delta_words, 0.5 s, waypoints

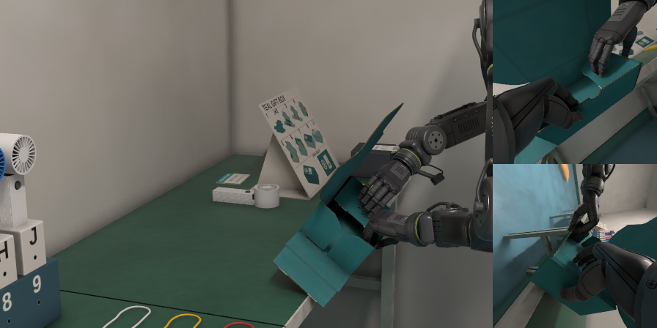R 267 512 1645, -62 78 11, -30 -11 -95, 54, tips 13 10 104, 17 76 105, 3 78 105, -10 70 102, -23 66 92. L 253 539 1509, -33 78 53, 68 58 -44, 0, tips 13 -32 103, 17 -41 104, 4 -40 104, -10 -38 102, -24 -40 92. Base. Camera 1369, 0 24 97, 100 1 0

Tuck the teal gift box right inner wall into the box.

R left 3 down 9 away 12 tipaway 5 cw 5 tipright 2 close 6t500507500i500500500m500500500r500501500l500492500 L left 1 down 1 tipaway 0t503467480i499517490m501512492r501505497l500500500 B500500500
